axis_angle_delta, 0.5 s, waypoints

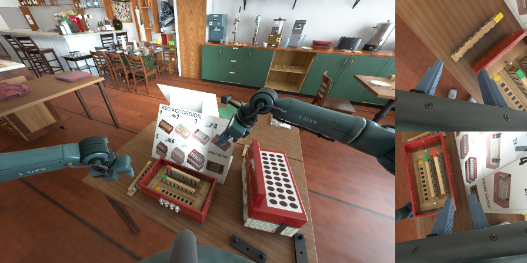R 518 -121 267, 23 44 -86, 88 -47 0, 26. L 471 255 154, 31 5 -95, 15 -99 -1, 60. Base. Head -4 38. Camera 115 -6 630, 78 -6 -62, -7 -100 0

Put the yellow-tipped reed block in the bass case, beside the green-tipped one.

right position: 0.0 -7.4 6.1; rotation: -0.32 0.93 0.18 0.2
left position: 8.1 -2.5 -2.7; rotation: 0.03 0.23 -0.97 30.7
base: 0.0 0.0 0.0
